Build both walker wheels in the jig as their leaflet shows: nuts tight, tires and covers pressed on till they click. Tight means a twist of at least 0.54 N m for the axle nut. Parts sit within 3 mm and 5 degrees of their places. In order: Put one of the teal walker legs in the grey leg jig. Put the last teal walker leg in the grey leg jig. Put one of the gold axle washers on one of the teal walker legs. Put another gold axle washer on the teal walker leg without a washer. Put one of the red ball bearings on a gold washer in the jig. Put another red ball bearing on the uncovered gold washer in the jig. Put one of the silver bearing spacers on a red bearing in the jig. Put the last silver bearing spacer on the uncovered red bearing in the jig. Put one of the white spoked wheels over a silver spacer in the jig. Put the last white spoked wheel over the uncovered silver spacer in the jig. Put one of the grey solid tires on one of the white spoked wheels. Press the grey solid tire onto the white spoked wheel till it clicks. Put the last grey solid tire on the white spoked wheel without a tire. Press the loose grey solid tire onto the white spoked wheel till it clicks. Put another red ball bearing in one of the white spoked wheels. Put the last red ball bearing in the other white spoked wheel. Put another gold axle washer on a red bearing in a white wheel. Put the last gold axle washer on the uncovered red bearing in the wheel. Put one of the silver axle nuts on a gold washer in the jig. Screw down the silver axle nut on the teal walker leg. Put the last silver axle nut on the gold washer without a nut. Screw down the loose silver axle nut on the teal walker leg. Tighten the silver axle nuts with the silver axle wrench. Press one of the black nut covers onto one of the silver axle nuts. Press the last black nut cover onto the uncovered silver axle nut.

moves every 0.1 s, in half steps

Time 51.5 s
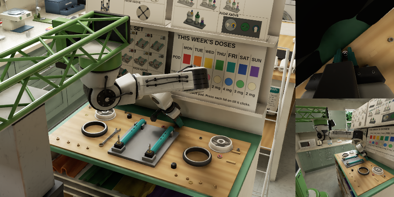C528 R539760665544585530556500417020e544662587

R478456480500506500500
R467436460500520503500
R459432440498536507500e510466482
R456442417497548506500e510478482
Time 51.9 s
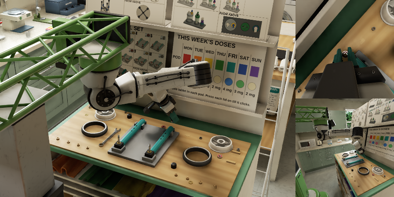C528 R532747655546586521540501408020e546655584

R457458403497554506500
R454470394497550503500
R451476386497544500500
R448478383497538500500
